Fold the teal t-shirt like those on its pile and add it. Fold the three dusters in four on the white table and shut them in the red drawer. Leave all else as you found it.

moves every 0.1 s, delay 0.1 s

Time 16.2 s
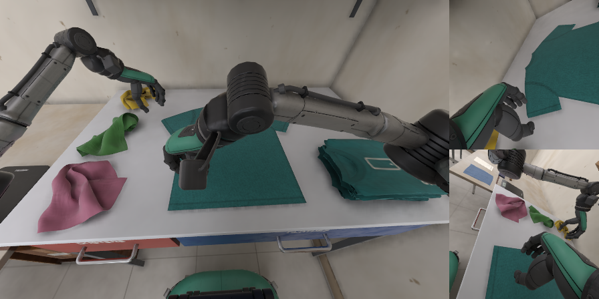C548 R479577294501600500407500537041t515521624i521576625m504579625r488578622l473579609e585547289 L436577364500600499435499424043t515481624i521424625m504423625r488422622l472420609e398557272 E497536

R481521489500488501500t500499500i500498500m500496500r500497500 L505520514501507500500t500499500i500502500m500502500r500502500l500502500
R481520489500488500500t500502500i500498500m500499500r500496500l500496500 L505519514501508500500t500497500i500502500m500501500r500504500l500504500
R481520489500488500500t500498501m500499501r500498500l500498500 L505519513500508500500t500490498i500506499m500503499
R482518490500489500500t500501500l500498500 L505517512500507500500t500501500i501500500m499500500l500502500
R488512494500493501500t500507499i500496500m500497500 L503511507t500495499i500503500m500502500
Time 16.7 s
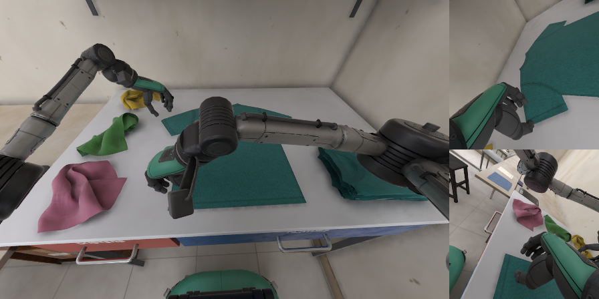C548 R469587289501600500401501517037t515522624i521573625m504576626r488573622l473575609e577553291 L439587371500600500426500433032t515475623i521429625m504426625r488427622l472425609e405558278 E497536

R495504497t500501500i501500500m500499499 L501504503t500505501i500498501m500502501
Rt500505499i500497499m500498499
Rt500496501i500501500m500499500
hold
hold
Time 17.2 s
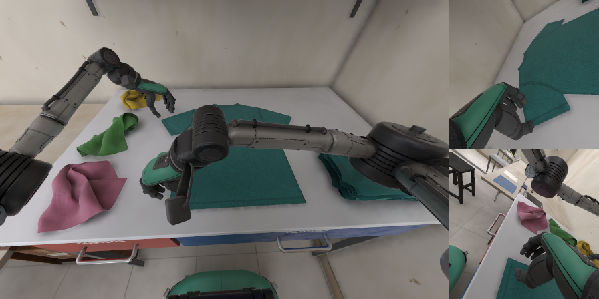C548 R467589287500600500401500513032t515525624i521571625m504573625r488573622l473575609e574555291 L439589373500600500424500435036t515479624i521428626m504428625r488427622l472425609e408558279 E497536

R500504500t500498500 L500504500
R500508500 L500507500
R500510500 L500510500
R499509500 L499509500
R499510500e500501500 L499510500
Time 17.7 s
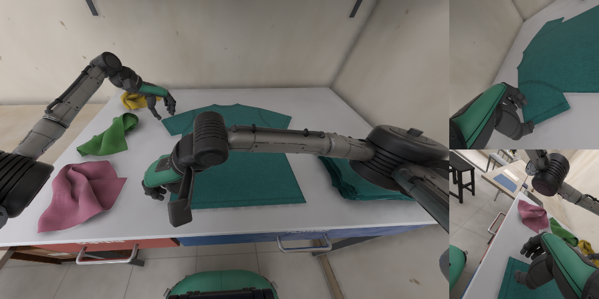C548 R467592288500600500401500513035t515522624i521572625m504573625r488573622l473575609e575556291 L439592373500600500424500435036t515479624i521428626m504428625r488427622l472425609e408559279 E497536

R499510499 L499510500
R500510500 L500510500
R500509499 L500508500
R500506500 L500505500
hold
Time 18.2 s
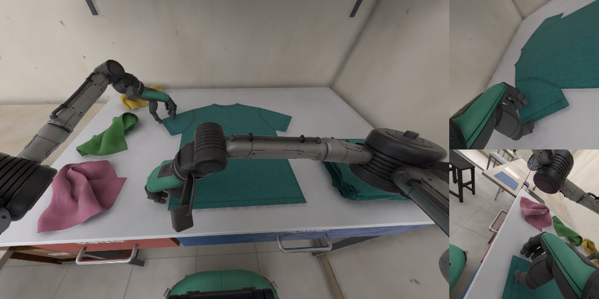C548 R466597287500600500401500513035t515522624i521572625m504573625r488573622l473575609e575558290 L439597373500600500424500435036t515479624i521428626m504428625r488427622l472425609e408561278 E497536

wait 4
R500499499
hold
hold
R500499500
hold
hold
R500502500 L500502499
R500504500 L500504499
L500504500
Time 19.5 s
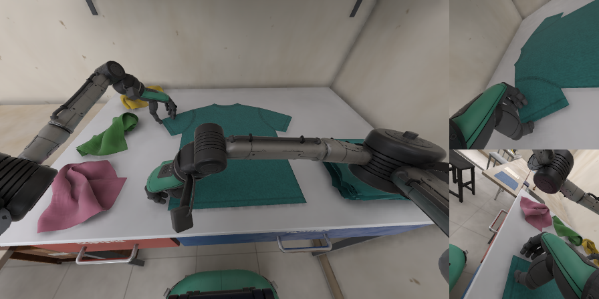C548 R466597287500600500401500513035t515522624i521572625m504573625r488573622l473575609e575558290 L439597373500600500424500435036t515479624i521428626m504428625r488427622l472425609e408561278 E497536

hold
R500500499
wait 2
R500500500
hold
R500502500 L500502500
R500504500 L500504500
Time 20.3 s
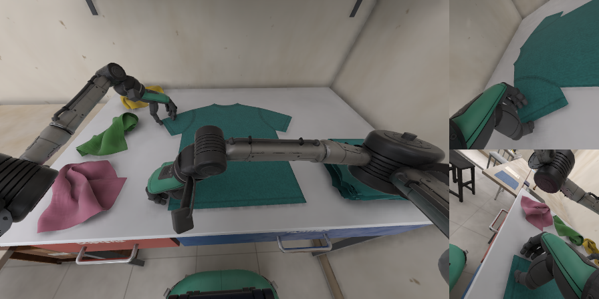C548 R466598287500600500401500513035t515522624i521572625m504573625r488573622l473575609e575558290 L439598373500600500424500435036t515479624i521428626m504428625r488427622l472425609e409562278 E497536

R500504500 L500504499
Lm500499500
hold
hold
R500502500t500501500r500495500l500496500 L499503500t500498500i500502500r500505500l500505500e498497500
R500501500t501507499i500497499m500498499r500494500l500495500 L499502500t500492499i500505499m500501500r500506500l500507500
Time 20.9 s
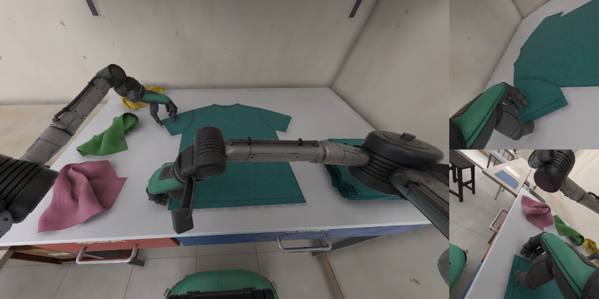C548 R466599288500600500401500513036t515521624i521572625m504573625r488573622l473575609e575559290 L439599373500600501424501435036t515479624i521428626m504428625r488427622l472425609e408562278 E497536

Rt500504500i500496500m500496500r500497500l500497500 Lt501484496i500509498m500504499
Rt501509499i500496500m500498500r500498500l500497500 Lt502477494i500513497m500507499r500503500
R500500500t500499501i500500501r500501500l500501500 L500501500t501484495r500503500l500502500
Rt500501500i500499500m500499500r500498500l500498500 Lt500493498i500506499m500504500r500504500l500503500
Rt500507498i500495499m500497499r500496500l500496500 L500500500t499502501i500501500r500505500l500505500
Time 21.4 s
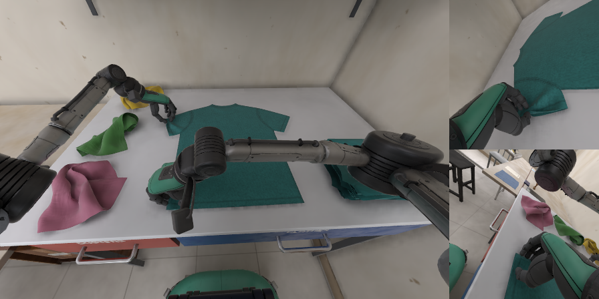C548 R466599287500600500401500513026t515528624i521568625m504570625r488568622l472570609e575559290 L439599373500600500424500435006t517458620i521440623m504435624r488434622l472432609e408561278 E497536

Rt501512497i500493498m500495499r500495500 Lt499506503i500499501
Rt501513497i500493498l500497500 Lt499506503l500502500
Rt501508498i500496499m500497499r500498500l500498500 Lt500508503i500497501m500498501r500498500l500498500
Rt501508498i500495500m500496500r500498500l500498500 Lt499509503i500495502m500499502r500496500l500496500
Rt500505499r500498500l500497500 Li500494502
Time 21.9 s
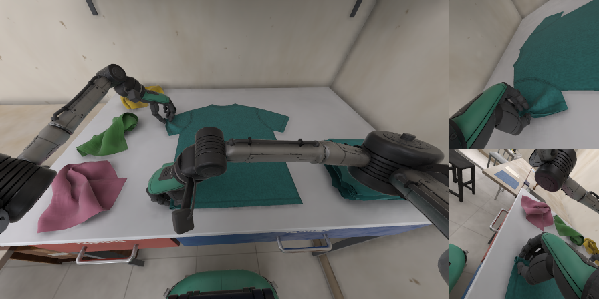C548 R466599287500600500401500513009t516539621i521561623m504565624r488563622l472566609e575559290 L439599373500600500424500435011t515464622i521440624m504436624r488439622l472436609e408561278 E497536

Rt500507498i500495499m500496500r500497500 Lt500502501i500497501m500498501r500501500l500501500
Rt500504499m500496499r500496500l500496500 Lt501494499i500502500m499500500r500505500l500505500
Ri500496499 Lt501488497i500505499m500502499
Rt500502500m500498500r500497500l500497500 Lt501485495i500507498m500503499
Rt500506498i499494499m500497500 Lt502482493i500510496m500505498r500502500l501502500
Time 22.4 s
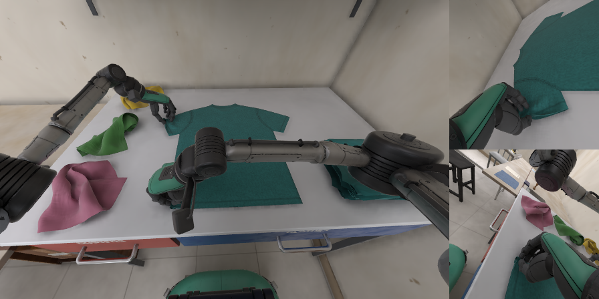C548 R466599287500600500401500513000t516544620i521558624m504560624r488559622l472561609e575559290 L439599373500600500424500435012t516464623i521438625m504436625r488440622l472438609e408561278 E497536

Rt500507498l500498500 Li500508497m500504499
Rt501511496i499491497m500496499r500498500 Lt502484493i499510497m500505499
Rm500496499l500498500 Lt502483492i499511496
Rt502515494i500488496m500495499r500498500l500498500 Lt502482491i499512495m500505498r500501500l500501500
Rm500495498r500498500 Lt503481491i500513495m500506498r500502500l500502500
Rt502519491i499485494m500493497l500498500 Li500514495
Rt502520490i499484494m500493497r500498500 Lm501506498
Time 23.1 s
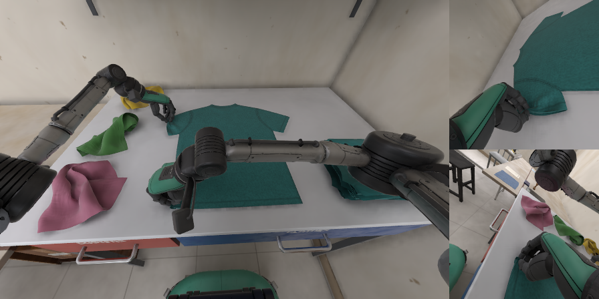C548 R466599287500600500401500513000t517545621i521558625m504557624r488555622l472557609e575559290 L439599373500600500424500435000t516455621i520441624m504440624r488442622l473440609e408561278 E497536

Lt502481491r500501500l500501500
Rt503520490m501494498l501499500 Li499515495m501506498r500501500
Ri499484494r500498500l501498500 Lt502480490l500501500
Lm500507498r500501500l500501500
Rt503517491i498484493m500496498 Lt502479490i499516494r500501500l500501500
Ri498484493m500495498r500499500l500499500 Ll500501500
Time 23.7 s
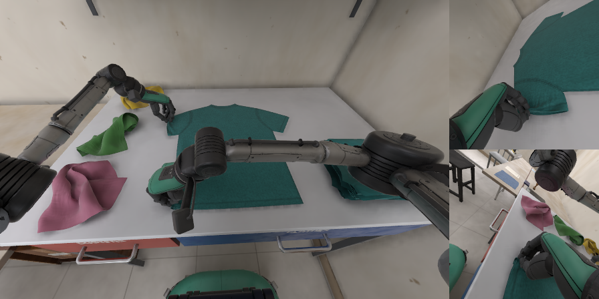C548 R466599287500600500401500513000t516550620i522555625m505553623r488552622l473554609e575559290 L439599373500600500424500435000t516455621i521441625m504441624r488444622l473443609e408561278 E497536

Rr500499500 Lm500507497r500502500l500501500
Lt502478489l500501500
Rt500491506i498498501m500499502r500496500l500496500 Li498517494l500501500
Li498517493
R501497500t500493505i497496500m500498502 L502497500m501508497
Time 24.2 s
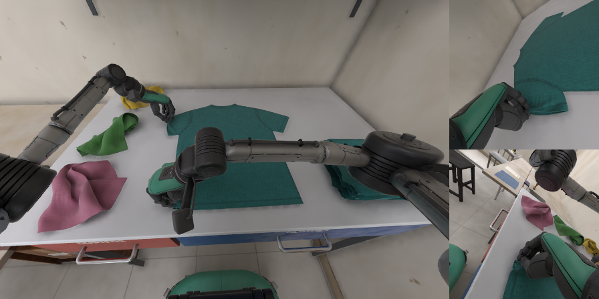C548 R466599287500600500401500513000t515551620i524554625m504552624r488550622l473552609e575559290 L439599373500600500424500435000t516455622i521441625m504441625r488446622l473444609e408561278 E497536

R502495500t500498502i498492498m500496500 L503493500l500501500
R503493500m500495500 L505490500
R503493500t502506497i499489496m500496498 L505488500i500518493
R503492500t503519491i498483493m501493496 L505487500
R503492500t505527486i497479491m501491494 L505488500r500501500
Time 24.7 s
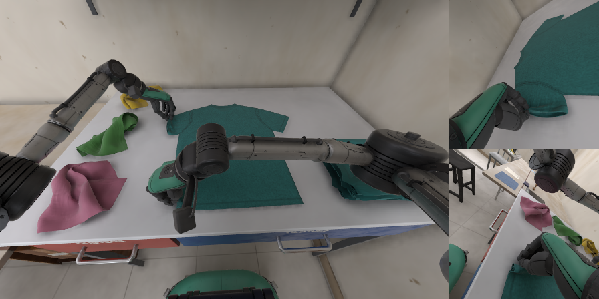C548 R467597287500600500401500513000t514548623i522554627m504549626r488547622l473549609e576558290 L440595373500600500424500435000t516455622i520441625m504442625r488447622l472445609e408560279 E497536

R503493500 L504489500
R503494500 L504490500t503477489
R502496500 L503493500
hold
Lt503477488m500508497l500501500
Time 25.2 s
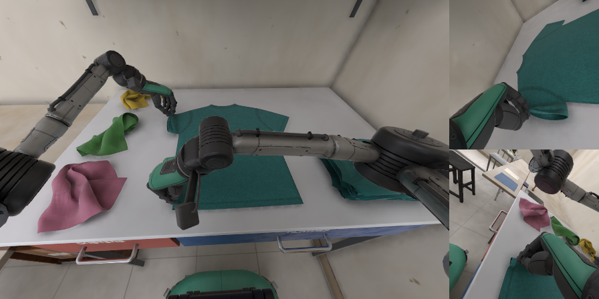C548 R469593287500600500401500513000t514552622i524550626m503549626r488547622l473549609e577556290 L442590373500600500424500435000t516455622i521441626m504442625r488447622l472445609e409558280 E497536

Rt501491503i497500500m501501500r500504500l500504500
Rt500491502i498500500 Lm500509496r500501500
Li499519493
Lt503476488
Rt500496500i500497499 Li499519492
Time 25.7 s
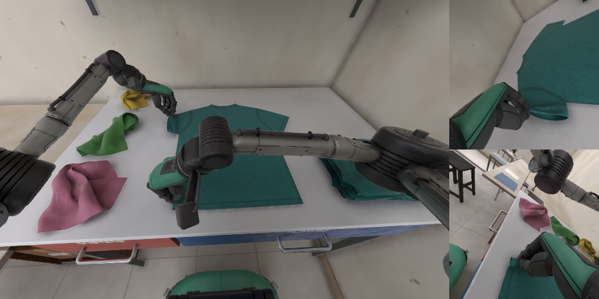C548 R469593287500600500401500513000t514548622i522553626m504550626r488551622l473553609e577556290 L443590373500600500424500435000t516454622i521441626m504443625r488448622l472446609e409558280 E497536

Rt500497500m499501500 Li499519492
Ll500501500
Rt500498500
Rt500498500
Ri501498499
Rt500496501i501500500m499502501r500501500l500501500
R500500501t499494501i501502501m500504501r500502500l500502500
Rt499486502i500508501m499510501r500507500l500508500
R500499502t499489502i500506501m500505501r500504500l500504500
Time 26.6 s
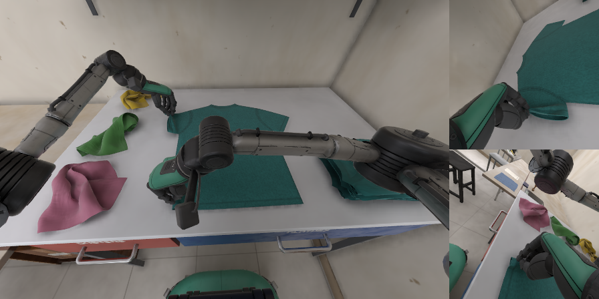C548 R469593288500600500401500513000t514545621i524553626m502551626r488552622l473554609e577556290 L443590373500600500424500435000t515453622i520441626m504444625r488448622l472447609e409558280 E497536

Rt500491501i500506500m500507500r500507500l500506500
R500499501t501497501i500505500m501503500r500503500
R499500501t501495500i500509499m501506499r500506500l500506500
Rt501492501i499509499m501508500r500508500l500508500
R500500501i499508498l500507500
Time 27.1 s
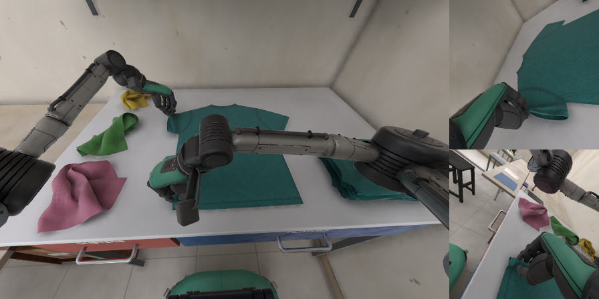C548 R468593288500600500401500513011t513533623i523557628m503560626r488560622l472562609e577556290 L443590373500600500424500435000t515453622i520441626m504444625r488448622l472447609e409558280 E497536

Ri499507500m500504500
Rt501499500i499504500
Rt501501500i499501499m500499499
Rt501497500i499504499m501503499r500504500l500504500
hold
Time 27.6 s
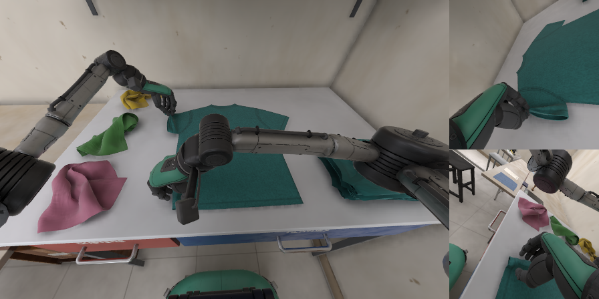C548 R468593289500600500401500513025t514526624i521567626m503567625r488567622l472569609e577556290 L443590373500600500424500435000t515453622i520441626m504444625r488448622l472447609e409558280 E497536

Ri500503500m500503500
Ri500501500m500502500
Rt500497500i500503500m500504500r500503500l500503500
hold
hold
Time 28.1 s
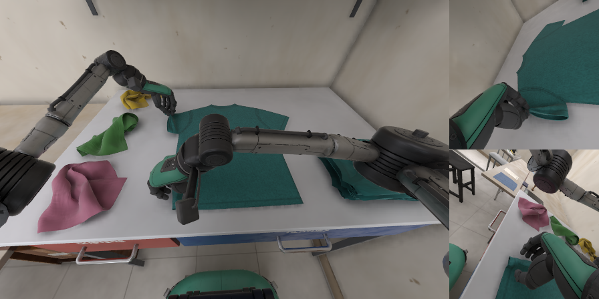C548 R468593289500600500401500513034t515522624i521572625m504572625r488572622l472574609e577556290 L443590373500600500424500435000t515453622i520441626m504444625r488448622l472447609e409558280 E497536

hold
R500501500
R500503500
R500506500
R500508500
R500509500
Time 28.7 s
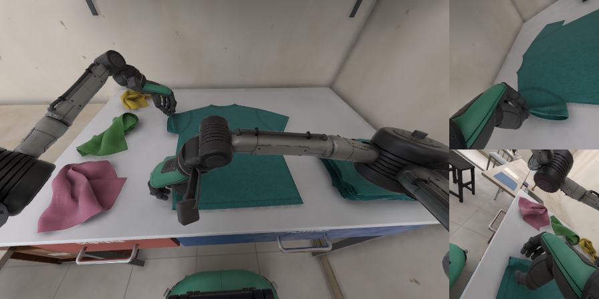C548 R468595289500600500401500513037t515521624i521573625m504573625r488574622l472575609e577557290 L443590373500600500424500435000t515453622i520441626m504444625r488448622l472447609e409558280 E497536

R500510500
R500509500
R500506500
R500503500
Rt500501500r500499500l500499500
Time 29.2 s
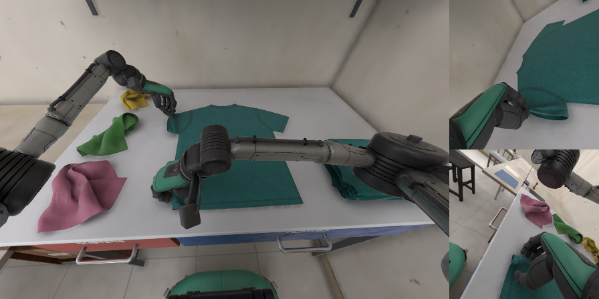C548 R468599289500600500401500513037t515521624i521573625m504573625r488574622l472575609e577559289 L443590373500600500424500435000t515453622i520441626m504444625r488448622l472447609e409558280 E497536

Rt500503500i500499500r500495500l500495500
Rt500500501i501500500r500498500l500499500
Rt500502500i500499500r500497500l500498500
Rt501507499i500497500m500498500r500498500l500498500
Rt501513498i499494499m500497500
Rt501513498i500494499m500496500r500498500l500498500
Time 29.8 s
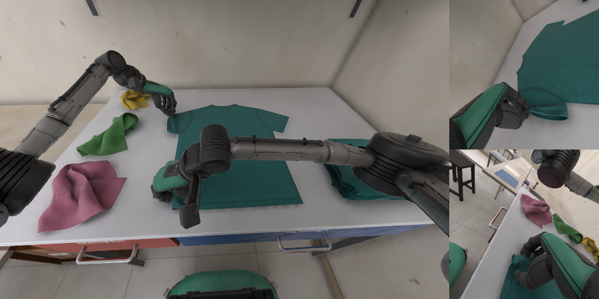C548 R468599289500600500401500513035t515522624i521572625m504573625r488570622l472572609e577559290 L443590373500600500424500435000t515453622i520441626m504444625r488448622l472447609e409558280 E497536

Rt501512498i500494499m500496500r500498500l500497500
Ri500495499m500496499r500496500l500496500
Rt500503500i500497500r500496500l500496500
Rt500499501m500498500r500496500l500496500
hold
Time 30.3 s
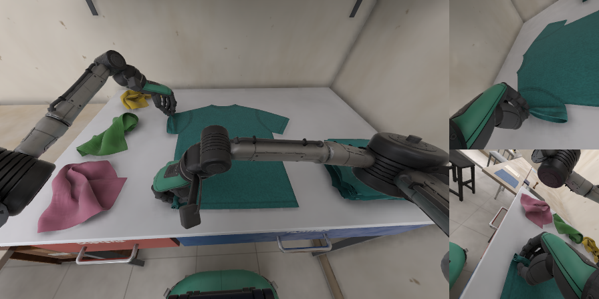C548 R468599289500600500401500513014t516536622i521563624m504567624r488565622l472567609e577559289 L443590373500600500424500435000t515453622i520441626m504444625r488448622l472447609e409558280 E497536

Ri500499500m500498500r500498500l501498500
Rt500501500i500498500m500498500r500498500l501498500
Rm500498500r500498500
Rt500506498i500496499m500497499r500498500l500498500
Ri500496499m500497499
Rt501511496i500493498m500496499
Rt501510497r500499500l500499500
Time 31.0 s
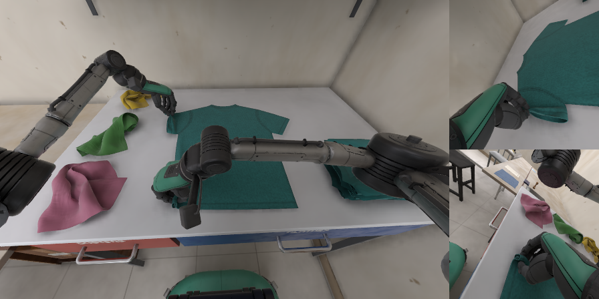C548 R468599289500600500401500513005t516540621i521559624m504563624r488561622l473562609e577559289 L443590373500600500424500435000t515453622i520441626m504444625r488448622l472447609e409558280 E497536

Rt502514495i500492498m500495499r500499500
Rt502512495r500498500l500498500
Rt502511496i499492498m500495499r500498500
Rt501509497i499493498r500498500l500498500
Rt501507498i499494498r500498500l500498500
Rt501504499i500495499m500497500r500498500l500498500
Rt500501500i500496499m500498500
Rt500499501i500498500m500499500l500499500
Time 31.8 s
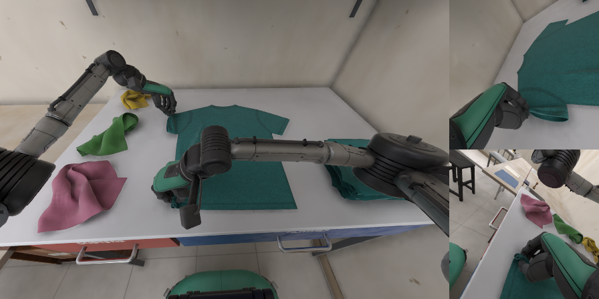C548 R468599289500600500401500513002t515542622i521558625m504559625r488556622l472558609e577559289 L443590373500600500424500435000t515453622i520441626m504444625r488448622l472447609e409558280 E497536

Rt500502500i500497500m500498500r500499500l500499500
Ri500496499l500499500
Rt501507498i500494498m500497499r500498500l500498500
Rt501511496i499492497m500495498r500498500
Rt502516493i499489496m500494497
Rt503523489i499485494m501492497
hold
Rt503523489r500499500
Ri499484494l500499500
Rt503523488m500491496r500498500
hold
Rt503524488i498483493l500499500 L500499500
R501499499 L504494500
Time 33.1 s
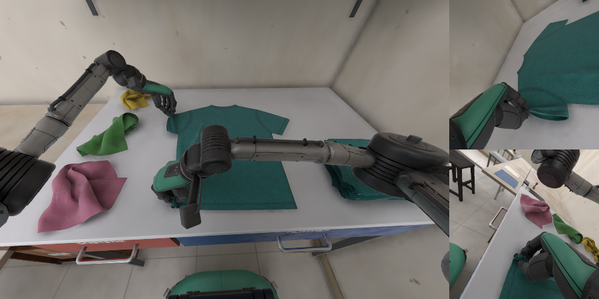C548 R468599289499600500401499513000t516543622i522557625m504558625r488553622l472555609e577559289 L443590373500600500424500435000t515453622i520441626m504444625r488448622l472447609e409558280 E497536

R501495499 L510486500500501500500
R501491500 L514481500
R502490500 L516481500500502500500
R503491500 L517482499
R503491500 L517482499500502500500
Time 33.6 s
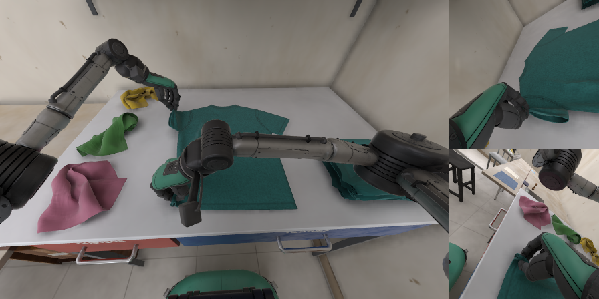C548 R469596289500600500401500513000t515543622i519558625m504558625r488552622l472554609e577558290 L448583373500600500423500436000t515453622i520441626m504444625r488448622l472447609e411556281 E497536

R503491500 L518483500
R503492500 L519484500500501500500
R504493500 L520486500500501500500
R505494500 L521485500500502500500
R505494499 L521485500
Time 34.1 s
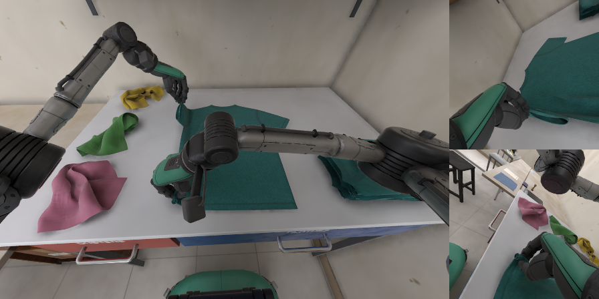C548 R471592289500600500401500513000t515543622i519558625m504558625r488552622l472554609e579556290 L458576373500600500422500438000t515453622i520441626m504444625r488448622l472447609e415553284 E497536

R506494499 L523485499500501500500
R507494499 L524486499500501500500
R507495500 L525488499
R507496500 L524490500500501500500
R507498500 L524493500500502500500
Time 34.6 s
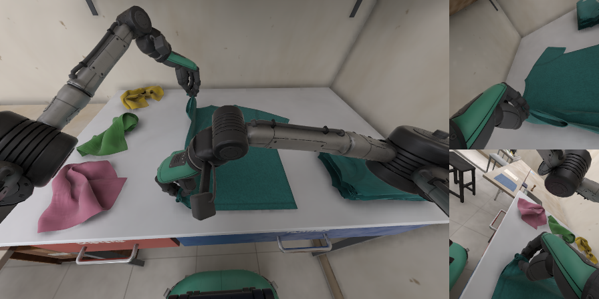C548 R474589289500600500401500513000t515543622i519558625m504558625r488552622l472554609e581555289 L469569373500600500421500439000t515453622i520441626m504444625r488448622l472447609e421549287 E497536

R508499500 L524498500
R508500500 L524502500
R507500500 L525506500500501500500
R507501500 L525510499
R508501500 L524513499501501500500
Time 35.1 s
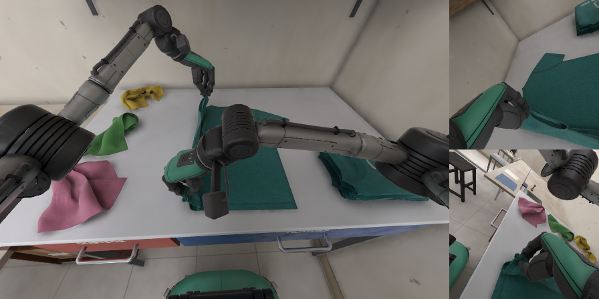C548 R478589289500600500401500513000t515543622i519558625m504558625r488552622l472554609e585555287 L481570374500600500419500441000t515453622i520441626m504444625r488448622l472447609e428548289 E497536

R508501500 L524515500501501500500
R507501500 L523515500500502499500
R506502500 L522515500
R506502500 L520515500500501500500e510502501
R506502500e506497497 L519514500e510501501
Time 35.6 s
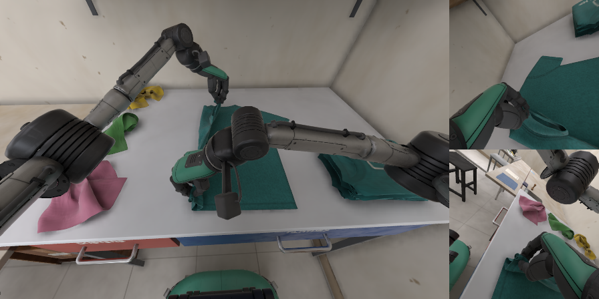C548 R481590289500600500401500513000t515543622i519558625m504558625r488552622l472554609e589555285 L493577374500600500418500443000t515453622i520441626m504444625r488448622l472447609e435550290 E497536

R505502500 L518514500
R504502500 L517514500
R505504500 L516516500
R505504500 L515515500
R504504500 L515516500
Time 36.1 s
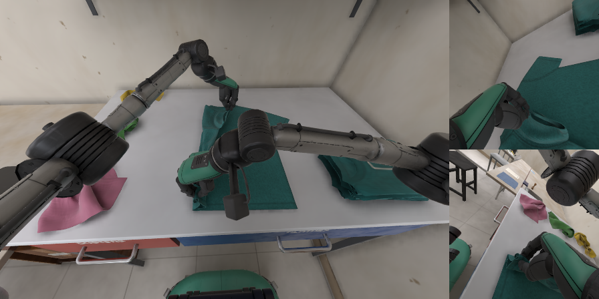C548 R484592289500600500401500513000t515543622i519558625m504558625r488552622l472554609e591555284 L501585374500600500418500443000t515453622i520441626m504444625r488448622l472447609e441551290 E497536

R504504500 L514516500
R504504500 L513517500
R503504500 L512517500
R502503499 L509512500
L504505500
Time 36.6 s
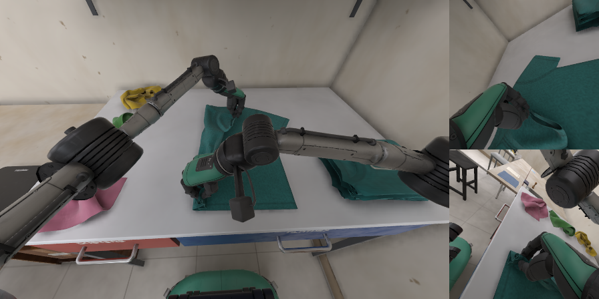C548 R485594289500600500401500513000t515543622i519558625m504558625r488552622l472554609e593555282 L508593374500600500418500443000t515453622i520441626m504444625r488448622l472447609e447553290 E497536

hold
hold
hold
L500500500
R500500500
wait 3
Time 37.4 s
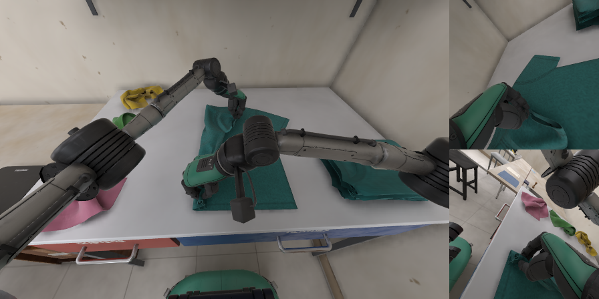C548 R486594289500600500401500513000t515543622i519558625m504558625r488552622l472554609e594556282 L509594374500600500418500443000t515453622i520441626m504444625r488448622l472447609e448554290 E497536

Rt503523489i501484493 Lt503479489l500499500
R500500500t502513495i501490496m500495498r500503500l500503500 L501500500t502489494i501513495m501504498r500498500l500497500
R501500500t500498500i501498499m500500499r500506500l500506500 L502501500t500504500i501504498m500499500r500494500l500494500
R502500500t499491502i500502500m500502500r500507500l499507500 L502501500t499511502i501501499m500498500r500493500l500494500e500497501
R503500500t499487502i500505500m500505500r500508500l500508500 L503501500t499515503i500496500m500493501r500492500l500494500e499496501
R503500500i500504501m500503501r500504500l501504500 L503500500t499513502i500496500m500496501r500496500l500495500e500495501
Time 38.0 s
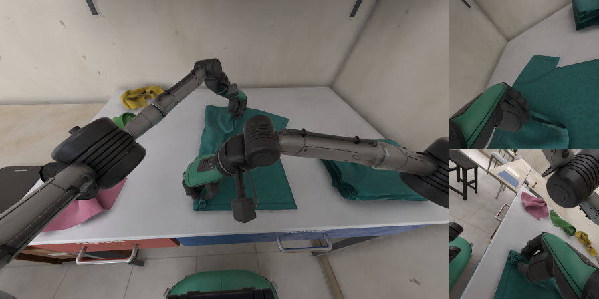C548 R486594289500600500401500513006t515538623i521558625m504559625r488558622l472560609e594556282 L509594374500600500418500443003t515460623i521443625m504443625r488442622l472441609e448553290 E497536

R504501500t500492500i500506500m500505500r500506500l501506500 L504500499t500509501i500494500m500494501r500494500l500493500e502496500
R504500500t500498500i500502500m500502500r500503500l500503500 L504500500t500502500i500498500m500498500r500497500l500496500e502496500
R505501500t500497500i500504500m500505500r500505500l500506500 L505500500500498500500t500502500i500496500m500496500r500495500l500495500e502496501
R507500500m500503500l500503500 L507500500500497500500i500498500e501497501
R509500500t500496500i500504500m500504500r500505500l500504500 L508499499500496500500t500503500i500496500m500496500r500496500l500496500e502496500
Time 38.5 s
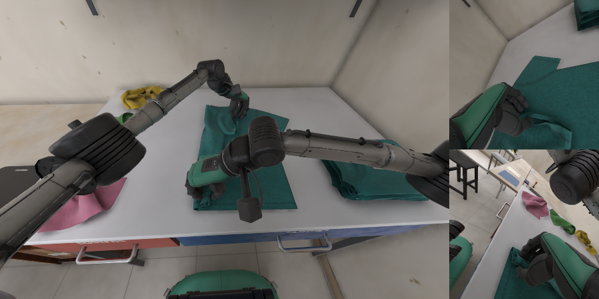C548 R488595290500600500401500513022t515528624i521565626m504566625r488566622l472568609e596555280 L511595374500600500419500442020t515471624i521436625m504436625r488435621l472433609e449551290 E497536

R512500500t500498500i500502500m500501500r500502500l500502500 L510499498500497500500i500498500m500498500r500498500l500498500e503497500
R513500500t500496500i500504500m500504500r500504500l500504500 L511498498500496500500t500503500i500497500m500497500r500497500l500497500e504496500
R514501500t500498500i500502500m500502500r500502500l500502500 L511499498500496500500e504497501
R514499501t500496500i500504500m500504500r500504500l500504500 L511498498500496500500t500503500i500497500m500497500r500497500l500497500e503495500
R514499500 L510498497500496500500e502496500
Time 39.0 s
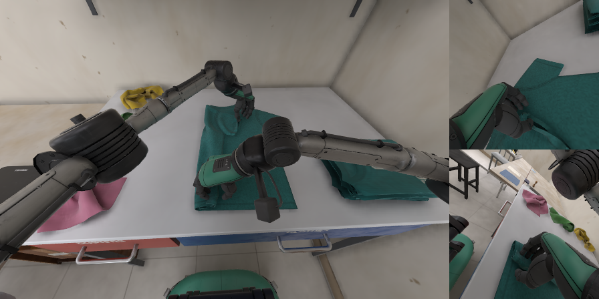C548 R494595290500600500401500513031t515524624i521570626m504570625r488571622l472572609e601554276 L517594374500600500423500437028t515474624i521432625m504432625r488431622l472429609e451549290 E497536

R514499500 L509498496500496500500t500503500i500498500m500498500r500498500l500498500e500496500
R514498500 L509497496500495500500i500498500m500498500r500498500l500498500e499496500
R514497501 L508494495500494500500e496494501
R514495501 L507493493500494500500t500502500i500498500m500498500l500498500e494494501
R514494501 L505492492500494500500m500499500r500499500e492494501
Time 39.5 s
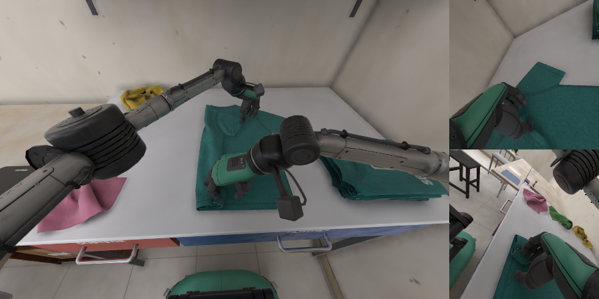C548 R501594290499600500401499513035t514522624i521572626m504572625r488573622l472575609e607552271 L521593371500600500428500430034t515477624i521429625m504428625r488428622l472426609e451547291 E497536

R515493501 L504491492500495500500
R517492501500502500500 L500490491500496500500
R519490503500505500500 L497488491500497500500
R520487505500506500500 L491486490500497500500
R520484507500506499500 L488484488500497500500
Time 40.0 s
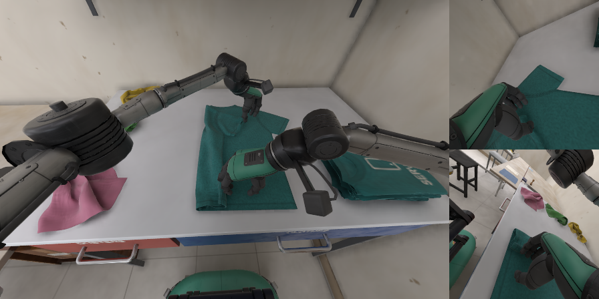C548 R510590291499600500401499517035t514522624i521572626m504572625r488573622l472575609e613549264 L522588367500600500434500425036t515479624i521427625m504428625r488427622l472425609e446545291 E497536

R521482509500506499500 L483483487
R522480512500506500500 L480482487499498500500
R524477514500506500500 L475480486499498500500
R525475515500506500500 L472478485500497500500
R526473516500506499500 L469476484500497500500e465490493
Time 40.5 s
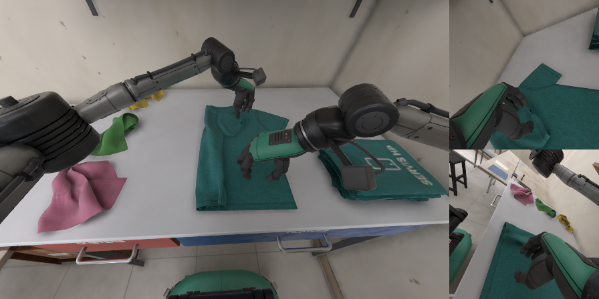C548 R521580297499600501404499527035t514522624i521572626m504572625r488573622l472575609e619544255 L512579361500600500437500422036t515479624i521427625m504428625r488427622l472425609e432542291 E497536

R525473516499506499500 L469477484e467490492
R517482510 L479484489499499500500
R507493504500501500500
R501499501 L499499500
hold
